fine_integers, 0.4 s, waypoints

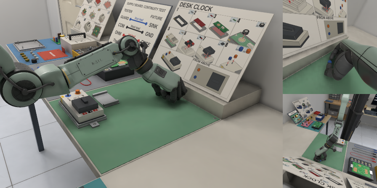R 457 575 3, 4 36 -93, 100 -1 4, 7, tips 22 36 129, 24 74 131, 8 52 89, -13 48 80. Base. Camera 712 -220 439, -38 80 -45, 90 43 0
45703,57543,254,-20450,-20313,-4215,739,2234,3649,12862,2378,7373,13053,835,5224,8938,-1336,4818,7980,0,0,0

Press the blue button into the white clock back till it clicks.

45685,57545,-124,-20445,-20317,-4232,0,2230,3997,12863,2451,6566,13060,834,5224,8949,-1337,4808,7919,8,-2,-4
